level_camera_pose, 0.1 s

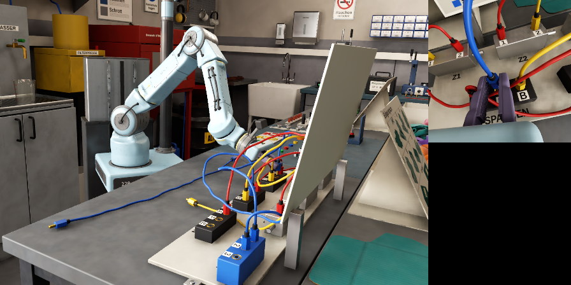R 186 319 1048, 75 40 -53, -57 -1 -82, 15. Camera 393, 1 24 97, 100 -4 0
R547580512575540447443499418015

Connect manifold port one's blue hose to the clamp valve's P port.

R547580512575540447443499418000
